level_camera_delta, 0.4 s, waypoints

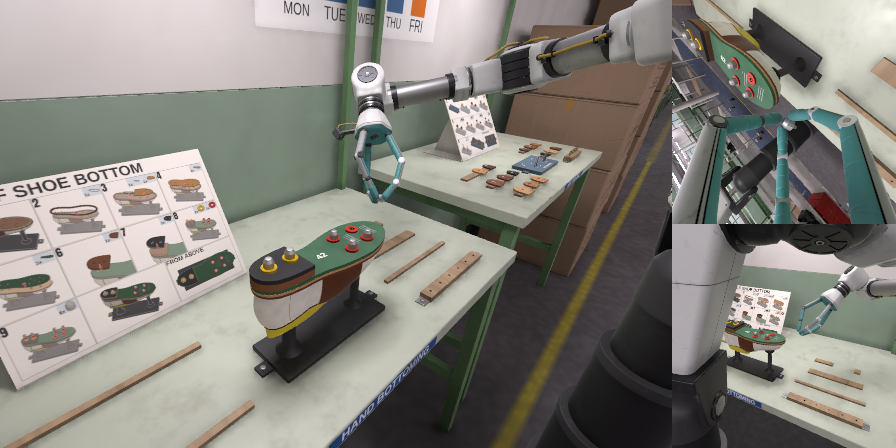R 104 275 682, 7 69 -72, 73 46 51, 12, tips 0 -10 198, 13 6 198, -12 4 199. Base. Camera 482, 2 45 89, 100 -5 0

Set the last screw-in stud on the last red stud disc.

R468475445472460549488t500500500i494498498m506499498 B500500500
